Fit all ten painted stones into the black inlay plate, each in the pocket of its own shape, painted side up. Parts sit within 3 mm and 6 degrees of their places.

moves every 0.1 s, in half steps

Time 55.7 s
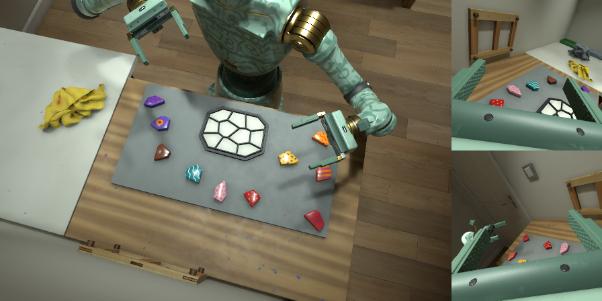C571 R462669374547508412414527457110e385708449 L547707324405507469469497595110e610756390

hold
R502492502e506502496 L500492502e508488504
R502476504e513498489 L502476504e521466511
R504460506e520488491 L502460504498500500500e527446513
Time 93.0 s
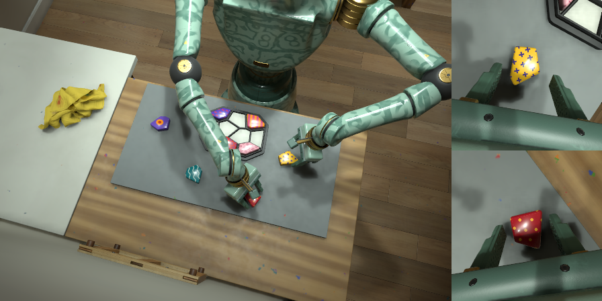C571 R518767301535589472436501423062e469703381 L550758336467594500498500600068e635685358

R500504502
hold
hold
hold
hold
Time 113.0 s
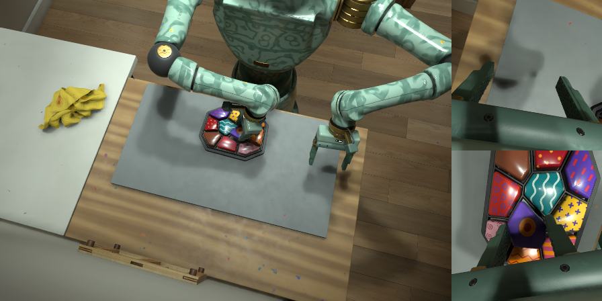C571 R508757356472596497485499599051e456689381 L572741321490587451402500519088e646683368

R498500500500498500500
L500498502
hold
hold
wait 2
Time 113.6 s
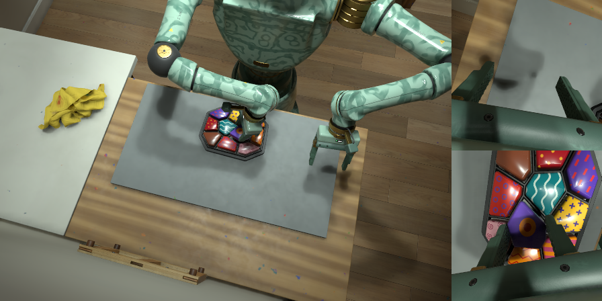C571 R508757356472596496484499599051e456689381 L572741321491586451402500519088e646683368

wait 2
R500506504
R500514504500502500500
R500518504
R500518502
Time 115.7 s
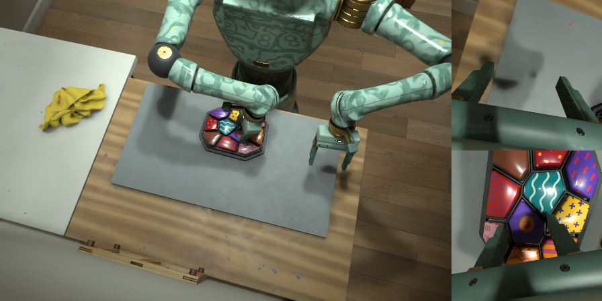C571 R508757356471596496485500599056e456689381 L572741321491586451402500519088e646683368

R500436502500500506540
R498428502498500508540
R496420502498500508516
R492416504499500510500
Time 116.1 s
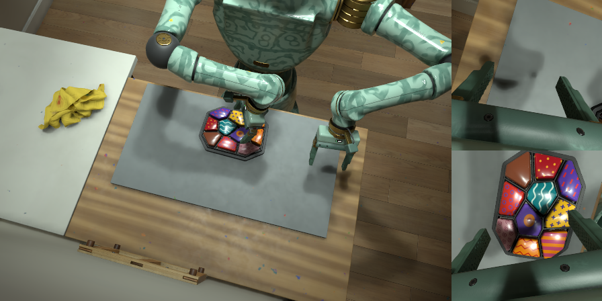C571 R507742356466594495485500599110e458677382 L572741321491586451402500519088e646683368

R478416509499500512500
R465428512499500512500
R464464510498500508500
R472500507
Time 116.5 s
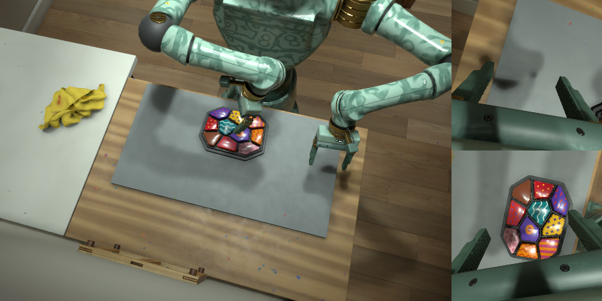C571 R501728358459591494485500599110e456665385 L572741321490586451402500519088e646683368

R484512505500500502500
hold
R502500502500500502500
R502498502
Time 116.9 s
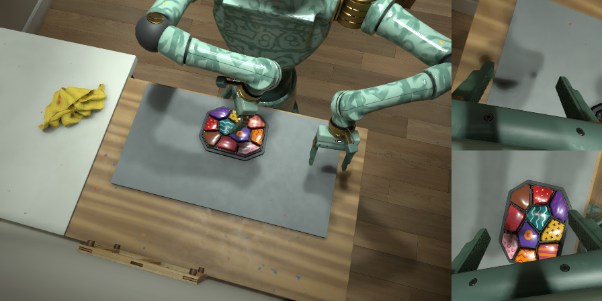C571 R499729358458591494485500599110e455666385 L572741321491586451402500519088e646683368

hold
hold
hold
hold
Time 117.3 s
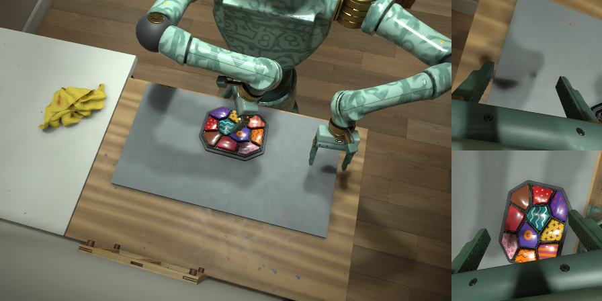C571 R499729358458591494485500599110e455666385 L572741321491586451402500519088e646683368

hold
hold
hold
hold
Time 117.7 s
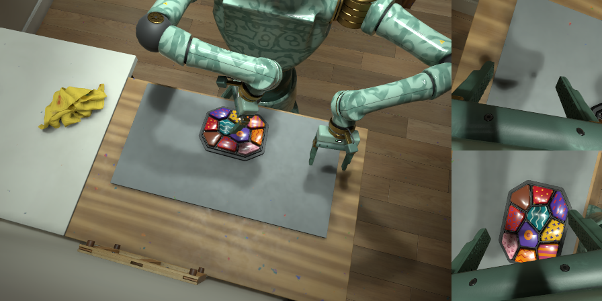C571 R499729358458591494485500599110e455666385 L572741321491586451402500519088e646683368

done
